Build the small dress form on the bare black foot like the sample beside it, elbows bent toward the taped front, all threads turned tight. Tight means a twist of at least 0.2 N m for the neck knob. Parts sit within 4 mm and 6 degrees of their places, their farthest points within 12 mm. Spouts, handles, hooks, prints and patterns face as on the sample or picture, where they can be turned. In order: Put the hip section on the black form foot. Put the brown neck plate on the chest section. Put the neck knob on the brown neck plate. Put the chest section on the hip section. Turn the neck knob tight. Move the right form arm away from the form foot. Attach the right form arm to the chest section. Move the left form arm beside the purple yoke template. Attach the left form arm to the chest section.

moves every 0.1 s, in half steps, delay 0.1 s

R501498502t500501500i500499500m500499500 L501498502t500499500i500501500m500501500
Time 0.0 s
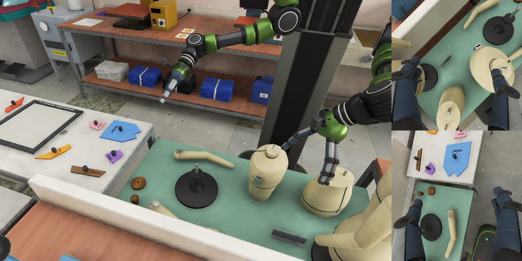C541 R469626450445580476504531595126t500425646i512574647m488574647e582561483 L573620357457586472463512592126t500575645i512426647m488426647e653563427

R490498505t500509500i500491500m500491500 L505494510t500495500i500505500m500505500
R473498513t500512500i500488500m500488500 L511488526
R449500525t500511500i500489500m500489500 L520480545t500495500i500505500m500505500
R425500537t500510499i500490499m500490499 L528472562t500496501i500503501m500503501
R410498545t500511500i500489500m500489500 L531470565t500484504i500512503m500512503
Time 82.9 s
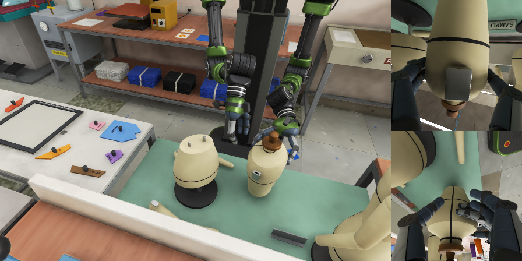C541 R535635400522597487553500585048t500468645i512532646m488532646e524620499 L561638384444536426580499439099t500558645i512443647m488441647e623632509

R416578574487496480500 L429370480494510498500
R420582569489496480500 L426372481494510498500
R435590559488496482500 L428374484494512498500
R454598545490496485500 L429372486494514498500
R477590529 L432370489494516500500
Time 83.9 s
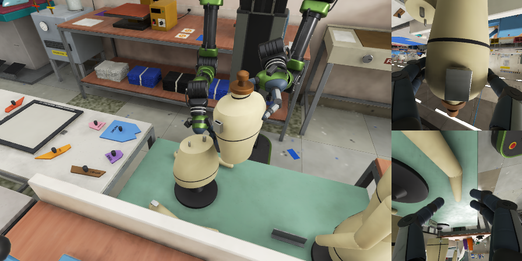C541 R516666417540589478548500588048t500468645i512532646m488532646e516631530 L531587378431534436566494425099t500558645i512442647m488441647e599624480

L385440523504534507500
L387472526506534508500
L410508522504530507500
L443530517504522507500
L476530510
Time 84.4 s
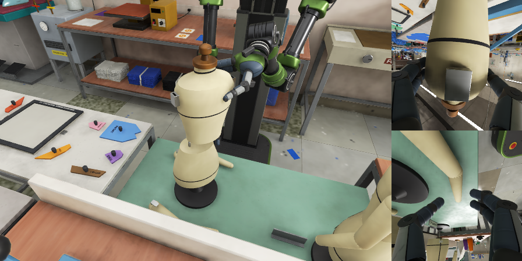C541 R516666417540589477548500587048t500468645i512532646m488532646e516631530 L509576382417532455548499412099t500558645i512442647m488441647e589617471

L495518505
hold
hold
hold
Li500532499m500533499
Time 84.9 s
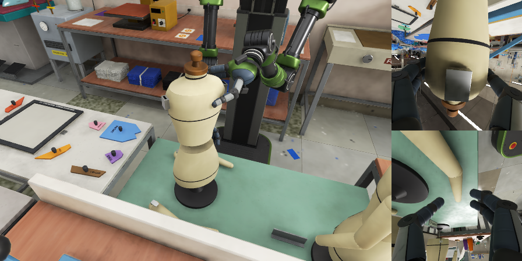C541 R516666417540589478548500587048t500468645i512532646m488532646e516631530 L505580383414531459543501410099t500558645i512442647m488441647e590617472

hold
L503496503
R504498501 L505496504
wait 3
L503496503
L503500503498500501500
L506504502
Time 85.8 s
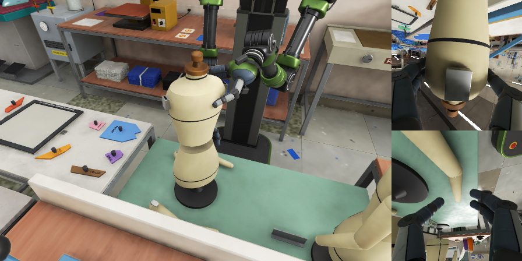C541 R516666417540589478548500587048t500468645i512532646m488532646e516631530 L505581383414531459543501410099t500558645i512443647m488441647e590618472

L508508502
L506510502
L503510503
L503512503
L503512503
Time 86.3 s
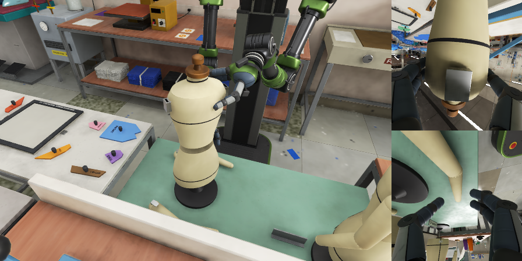C541 R516666417540589478548500587048t500468645i512532646m488532646e516631530 L506583383414531459543500410099t500558645i512443647m488441647e591619473

L503512503
L501512502
R501500502 L501514502
L502516501
L502518501
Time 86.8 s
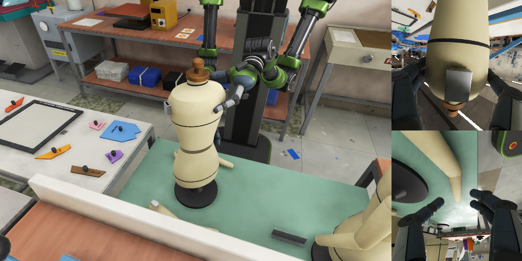C541 R516666417540589477548500587048t500468645i512532646m488532646e516631530 L506585383414530459543500410099t500558645i512443647m488441647e592620475

L502518501
L502518501
L501516502
L501510502
L501500502
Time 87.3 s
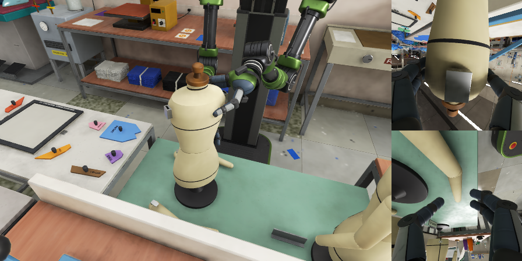C541 R516666417540589477548500587048t500468645i512532646m488532646e516631530 L506588383414530459543500410099t500558645i512443647m488441647e593620476

L501498502
hold
hold
hold
R504512499 L501502502t500470500i500525501m500525501
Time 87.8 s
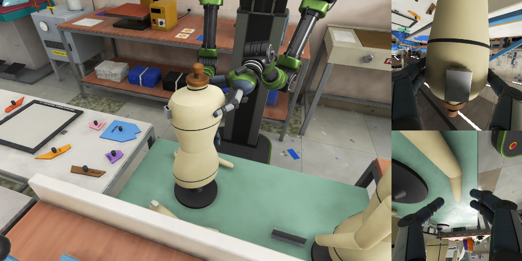C541 R516667417540589478548500587048t500468645i512532646m488532646e516631530 L506588383414531459543500410099t500558645i512443647m488441647e593620476

R509528496 L502504501500500500500t500490501i500508501m500508501
R514548494501500498500 Lt500501500i500499500m500499500
R515560492 Lt500502500i500498500m500498500
R515558492 Lt500503500i500497500m500497500
R512548495 Lt500504500i500496500m500496500
